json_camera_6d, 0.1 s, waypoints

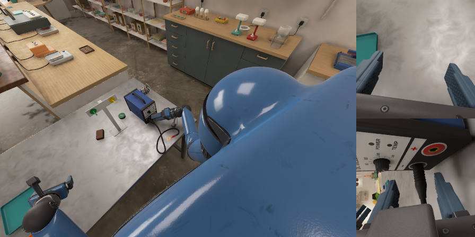R -159 -4 924, -94 23 26, 31 23 92, 56. L -537 294 580, -57 0 82, 79 -26 55, 94. Base. Camera 1618, 0 -59 -81
{"right": {"position": [-0.159, -0.004, 0.924], "rotation": [-0.150, -0.945, 0.291, 0.313, 0.234, 0.921], "gripper": 0.056}, "left": {"position": [-0.537, 0.294, 0.580], "rotation": [-0.220, -0.964, -0.147, 0.792, -0.264, 0.550], "gripper": 0.094}, "base": [0.000, 0.000, 0.000]}

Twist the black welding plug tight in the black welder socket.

{"right": {"position": [-0.135, -0.015, 0.911], "rotation": [-0.152, -0.945, 0.290, 0.307, 0.234, 0.923], "gripper": 0.060}, "left": {"position": [-0.537, 0.294, 0.580], "rotation": [-0.221, -0.965, -0.144, 0.797, -0.264, 0.544], "gripper": 0.094}, "base": [0.000, 0.000, 0.000]}
